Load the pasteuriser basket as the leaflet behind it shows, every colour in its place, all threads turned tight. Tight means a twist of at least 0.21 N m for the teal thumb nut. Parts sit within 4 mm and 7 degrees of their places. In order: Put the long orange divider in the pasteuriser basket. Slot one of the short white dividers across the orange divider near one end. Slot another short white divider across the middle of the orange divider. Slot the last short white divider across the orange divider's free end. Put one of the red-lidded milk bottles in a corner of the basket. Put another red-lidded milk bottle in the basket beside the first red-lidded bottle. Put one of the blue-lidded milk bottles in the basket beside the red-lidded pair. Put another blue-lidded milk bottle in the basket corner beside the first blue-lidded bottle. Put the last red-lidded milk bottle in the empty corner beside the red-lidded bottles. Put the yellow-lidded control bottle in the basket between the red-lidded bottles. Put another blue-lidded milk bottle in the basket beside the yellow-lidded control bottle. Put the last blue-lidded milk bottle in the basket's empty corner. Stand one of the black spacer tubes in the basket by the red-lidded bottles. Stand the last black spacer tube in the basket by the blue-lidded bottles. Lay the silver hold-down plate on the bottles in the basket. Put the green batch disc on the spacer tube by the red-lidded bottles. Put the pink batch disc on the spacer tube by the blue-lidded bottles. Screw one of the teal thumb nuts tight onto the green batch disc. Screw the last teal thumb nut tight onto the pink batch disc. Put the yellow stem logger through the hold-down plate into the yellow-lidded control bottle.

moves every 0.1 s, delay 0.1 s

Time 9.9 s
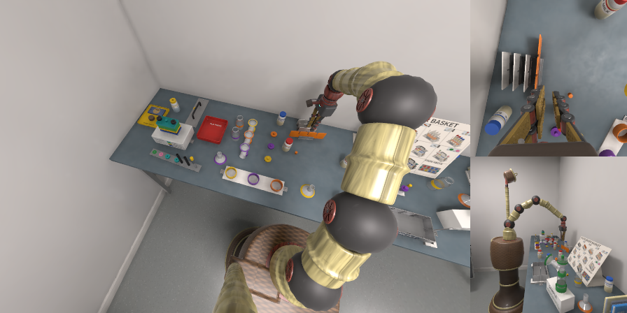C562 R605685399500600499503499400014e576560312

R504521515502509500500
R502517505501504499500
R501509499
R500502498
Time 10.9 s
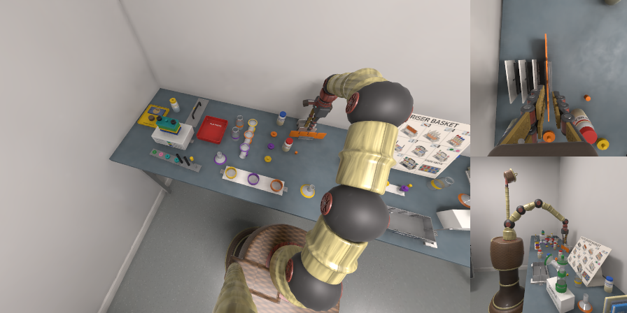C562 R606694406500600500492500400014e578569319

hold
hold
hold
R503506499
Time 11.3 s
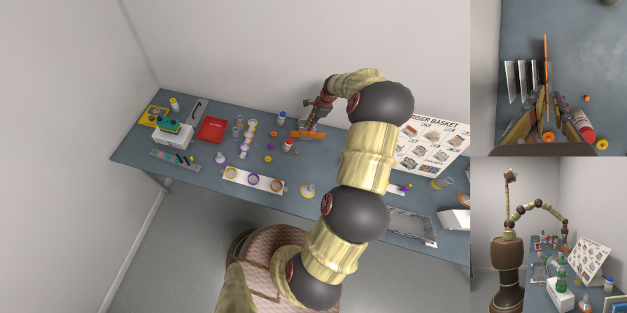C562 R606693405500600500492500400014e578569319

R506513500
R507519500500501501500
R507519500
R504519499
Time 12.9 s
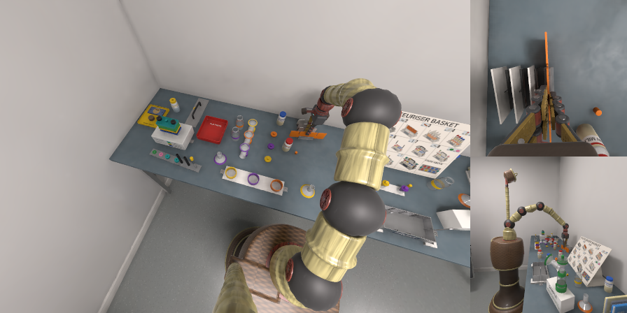C562 R609707405500600500491500400002e581577322

R506448491500501500500
R513447482
R520453472499501500500
R527466463499501500500
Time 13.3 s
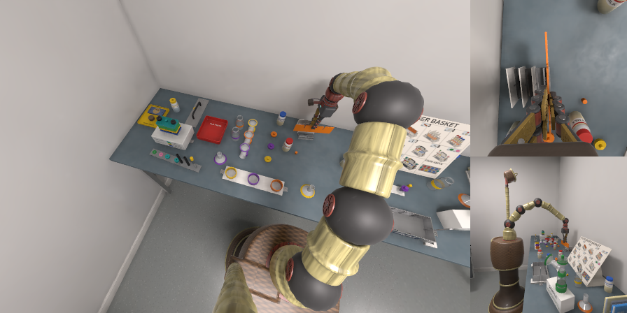C562 R611688402500600501490501401002e580565315

R532478457499502500500
R534489453499502500500
R535493453499502499500
R534496452499502499500
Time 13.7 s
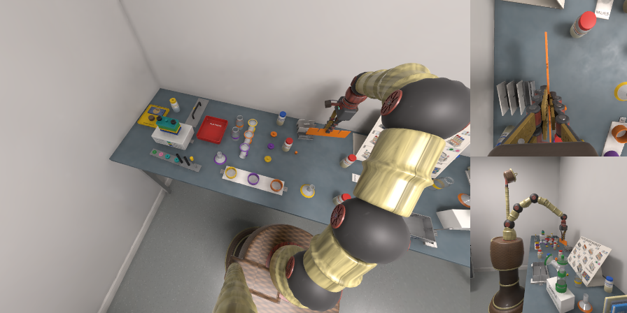C562 R623678387500600500488500401002e584555303

R534496452499502499500
R534496452499502499500
R534496452499502499500
R534496452500502499500
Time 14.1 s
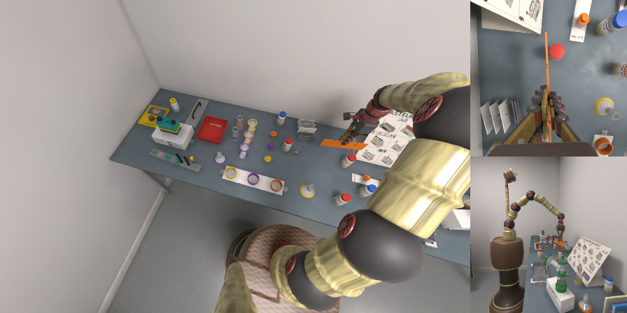C562 R637677367501600500485500401002e588550293

R534495452500502499500
R534496452499502499500
R534496452499502499500
R534496453499502499500
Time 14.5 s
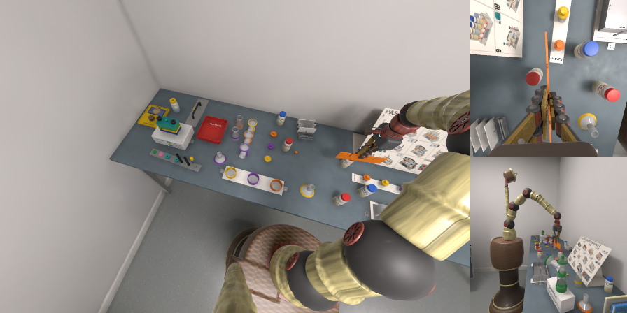C562 R651676348502600500482501402002e593547283

R533496453499502499500
R533496453499502498500
R533497452499502498500
R533497453499502499500
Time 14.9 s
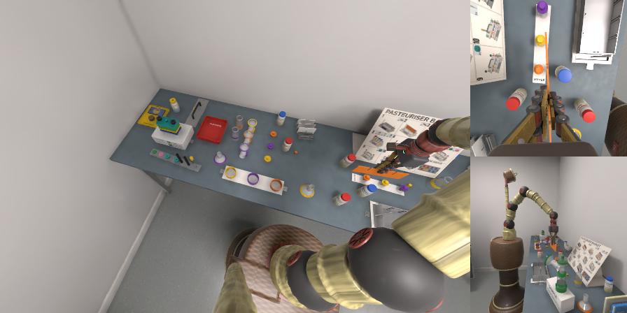C562 R665675329503600500479500402002e597545274

R533497453499502499500
R533497453499502499500
R533498453499502499500
R533498453500502499500
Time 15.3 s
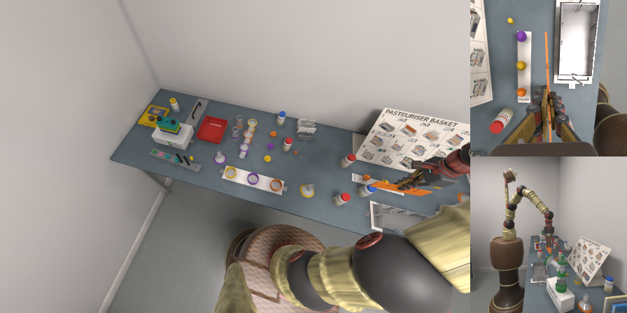C562 R679675310503600499477500403002e602545267

R533498454500502498500
R530498457499502498500
R526498462499502499500
R518502474
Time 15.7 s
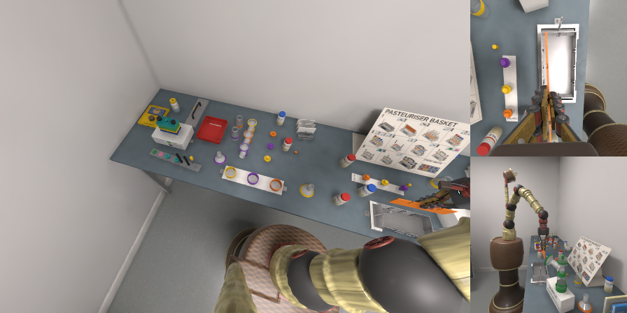C562 R693675292504600499474500404002e608547260

R510506484
R503504493
hold
R498498500500500499500
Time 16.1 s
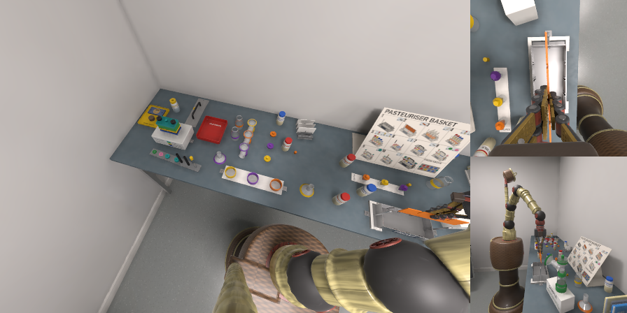C562 R699677284504600499473500404002e612549257

hold
hold
hold
hold
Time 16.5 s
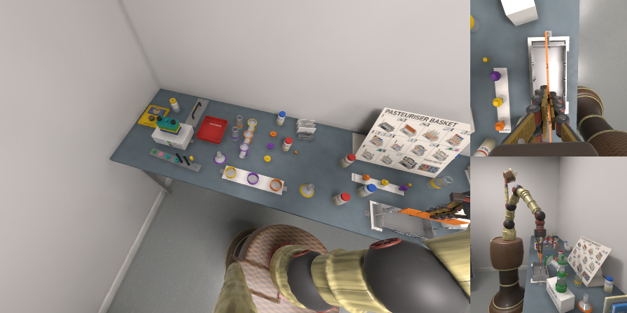C562 R699677284505600499473500404002e612549257

R498498500
R497497500
hold
hold
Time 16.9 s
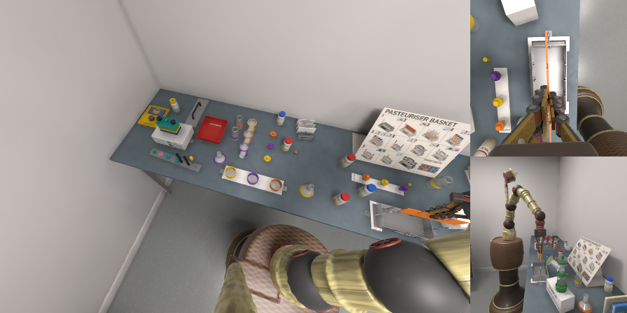C562 R698677284505600499473500404002e612549257

hold
hold
R500510497500501500500
R501523496500502500500
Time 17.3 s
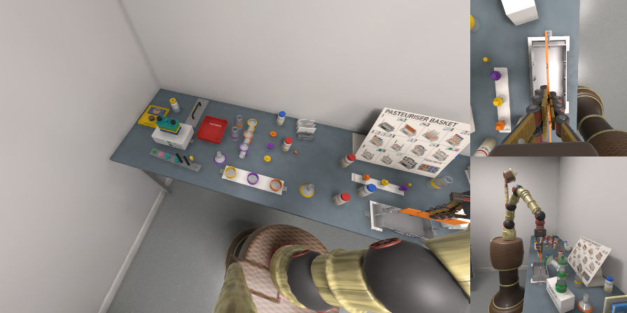C562 R699677284505600499473500404002e612548257

R500535496
R500536498
R498531499500500499500
R498521499
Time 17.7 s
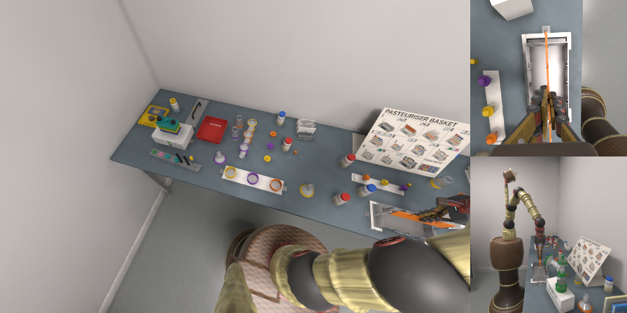C562 R699691283504600498471500404002e618554259

R498509499
hold
hold
hold
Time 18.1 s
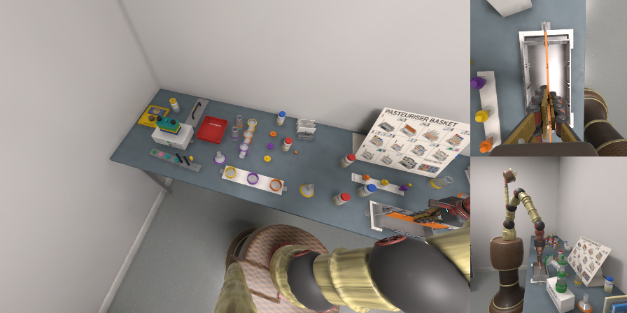C562 R699696283505600498471500404002e620557259

hold
R499500500
R499502500
R498503500
R498503499
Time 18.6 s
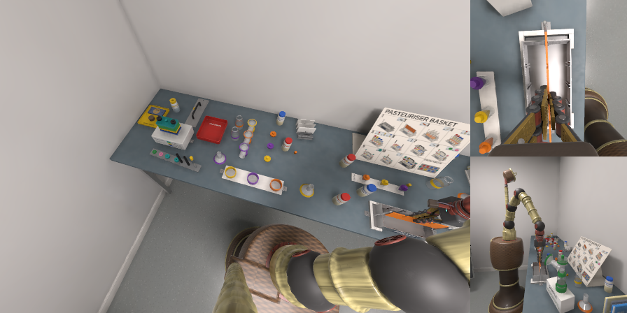C562 R699697283505600498471500404002e620557260

R498503499
R499503499
R498501500
R497501500
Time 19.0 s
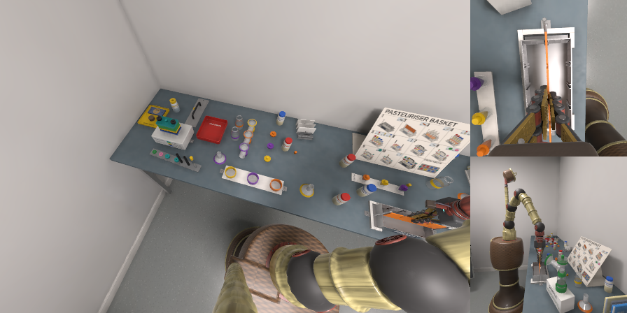C562 R699699283505600498471500404002e621558260

R497501500501500501500
R499503499501500502500
R501503499501500503500
R500503499501500502500
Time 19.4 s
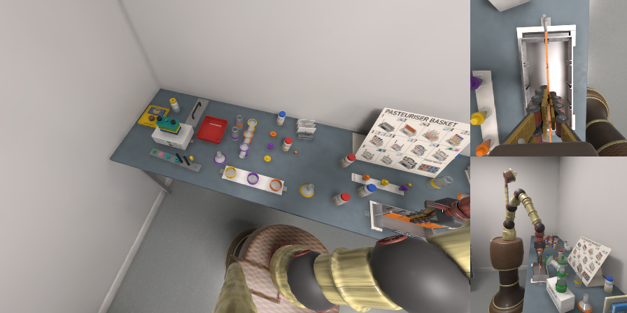C562 R699700283503600499471500404002e622559260

R500501499501500501500
R499502498501500501500
R499503499
R500504499500500501500
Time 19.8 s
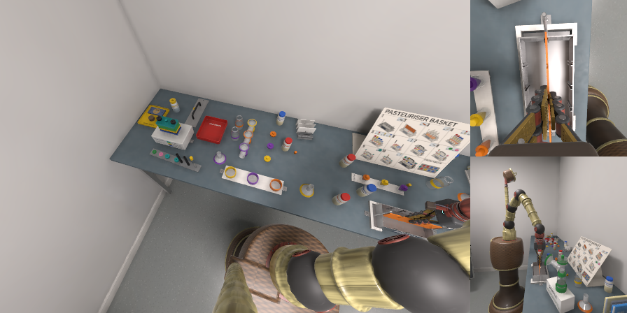C562 R699702283501600501471501404002e624561260

R499504499
R499504499
R499503500
R499503500
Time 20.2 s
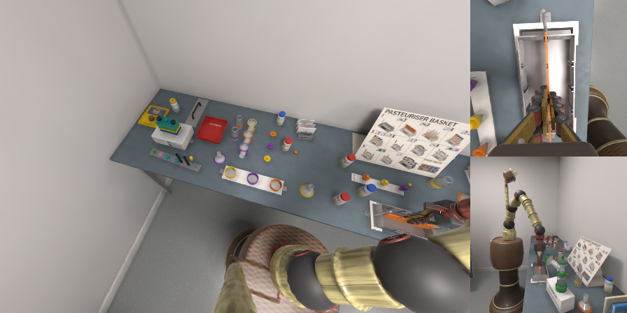C562 R699705283500600500471500404002e625563260

R499503499
R499504499
R499504499
R499504500
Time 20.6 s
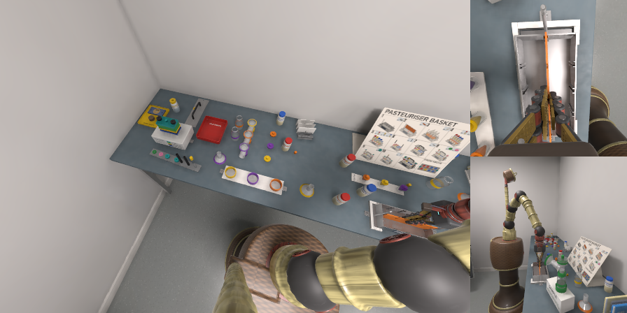C562 R699707283500600500471500404002e627564260

R499503500
R499503499
R499502499
R499498499
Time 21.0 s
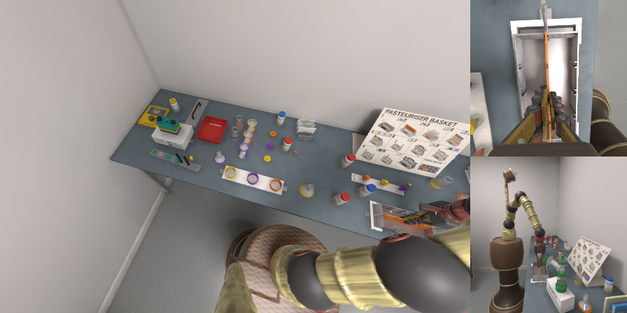C562 R699709283500600500471500404002e628565261

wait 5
R499498499500500500510
R499498499500500500507
hold
hold
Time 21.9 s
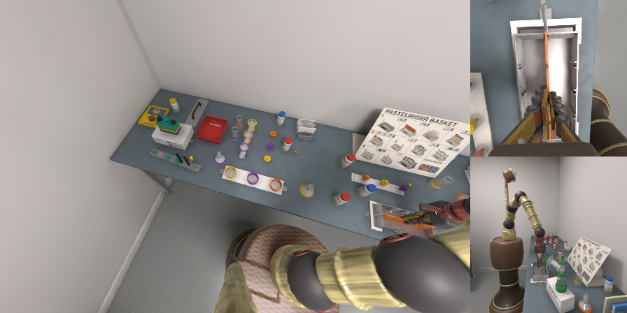C562 R699709283500600500471500404002e628565261

hold
hold
hold
hold
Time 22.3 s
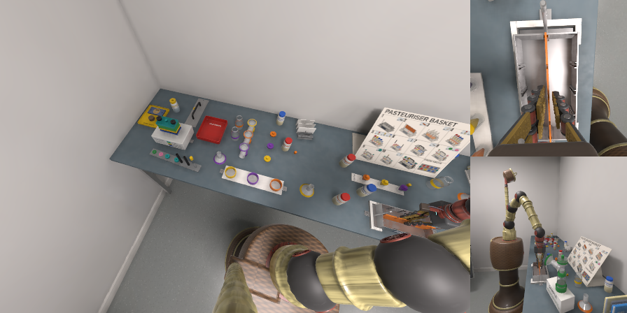C562 R699709283500600500471500404013e627565261

hold
hold
hold
hold
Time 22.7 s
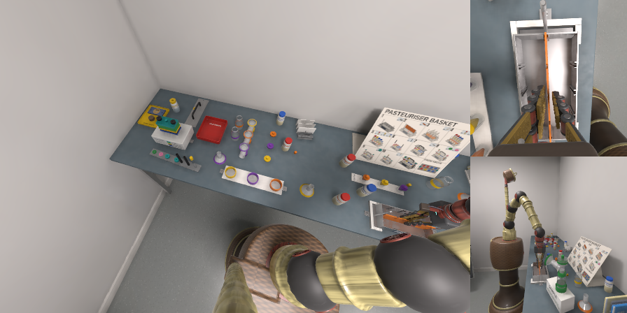C562 R699709283500600500471500404013e627565261

hold
hold
hold
R498486499
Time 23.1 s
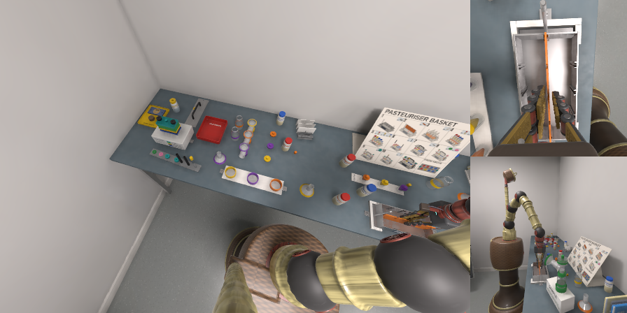C562 R699709283500600500471500404013e627565261

R498472499
R499455500
R496451502500498500500
R491461512500492500500
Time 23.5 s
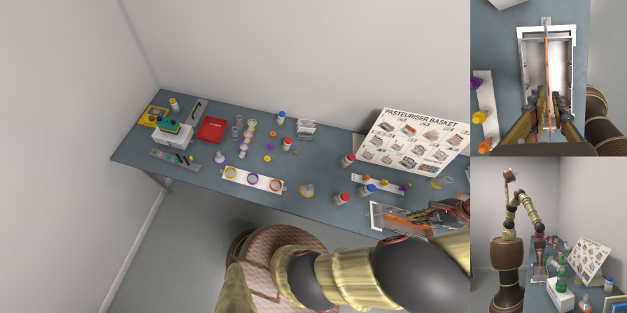C562 R699696283501600500471501404013e623560259

R484477522500485500500
R480491529500481501500
R479497530500480501500
R479499529500480500500
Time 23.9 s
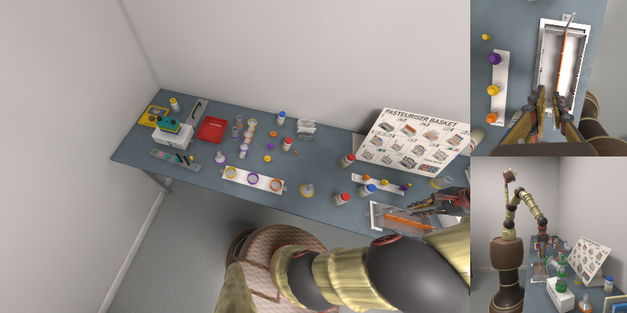C562 R693688293500600500492500400013e616554262

R479498528500480500500
R479497528500480500500
R479498529500481500500
R479499529501481500500
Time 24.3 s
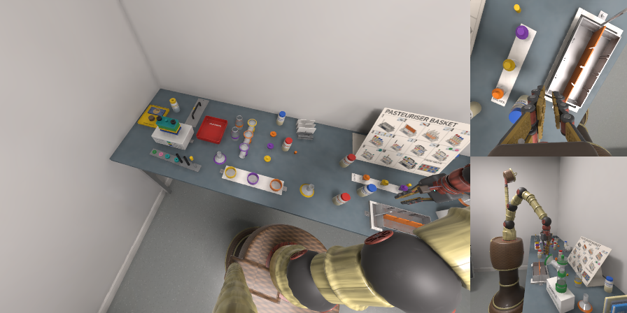C562 R685688304500600500521500402013e612552267

R479499529501480500500
R479498529501480500500
R479498529500480500500
R479498529500480501500
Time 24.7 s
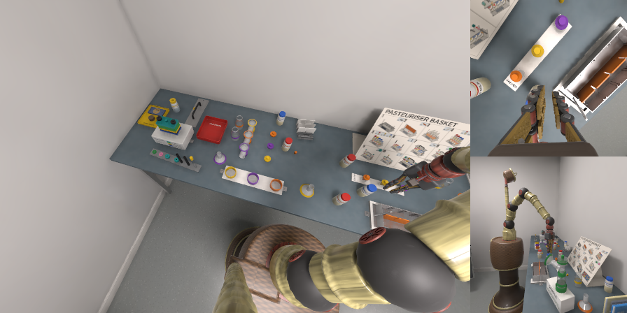C562 R677688317501600500547500412013e608552272

R479498529500480501500
R479498529501481500500
R479498528501481500500
R479498528501480500500
